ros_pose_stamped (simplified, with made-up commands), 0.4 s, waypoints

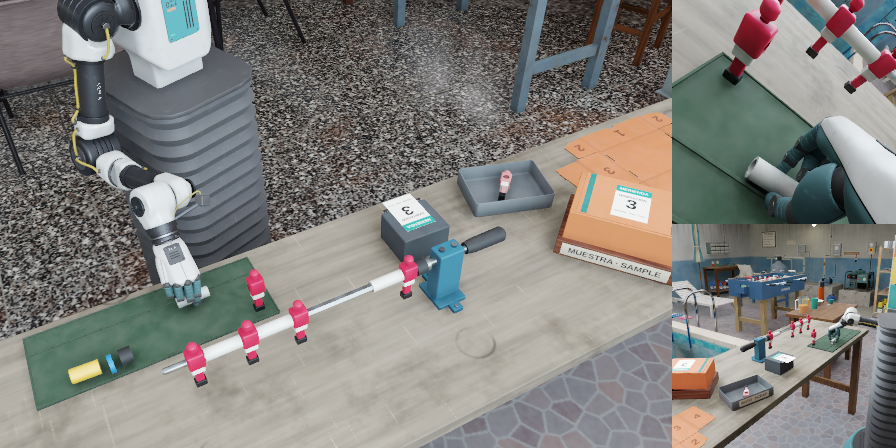R 405 -316 22, 0 0 -100, 96 -29 0, 10, tips 15 29 124, 15 64 126, 7 43 74, -10 40 67, -21 39 60. Base. Camera 1281 -770 1060, -52 53 -67, 73 68 -2
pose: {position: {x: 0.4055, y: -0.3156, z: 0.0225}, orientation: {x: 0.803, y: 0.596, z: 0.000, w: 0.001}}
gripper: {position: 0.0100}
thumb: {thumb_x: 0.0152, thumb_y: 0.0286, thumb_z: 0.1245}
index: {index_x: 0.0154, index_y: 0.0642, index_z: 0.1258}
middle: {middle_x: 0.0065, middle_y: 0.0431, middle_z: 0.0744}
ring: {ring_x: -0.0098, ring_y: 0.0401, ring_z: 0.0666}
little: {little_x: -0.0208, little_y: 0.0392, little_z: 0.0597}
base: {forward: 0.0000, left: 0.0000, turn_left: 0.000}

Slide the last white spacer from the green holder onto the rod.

pose: {position: {x: 0.4064, y: -0.3164, z: 0.0280}, orientation: {x: 0.800, y: 0.599, z: 0.000, w: 0.001}}
gripper: {position: 0.0000}
thumb: {thumb_x: 0.0162, thumb_y: 0.0425, thumb_z: 0.1200}
index: {index_x: 0.0175, index_y: 0.0505, index_z: 0.1212}
middle: {middle_x: 0.0065, middle_y: 0.0431, middle_z: 0.0714}
ring: {ring_x: -0.0098, ring_y: 0.0401, ring_z: 0.0635}
little: {little_x: -0.0208, little_y: 0.0392, little_z: 0.0567}
base: {forward: 0.0000, left: 0.0000, turn_left: 0.001}
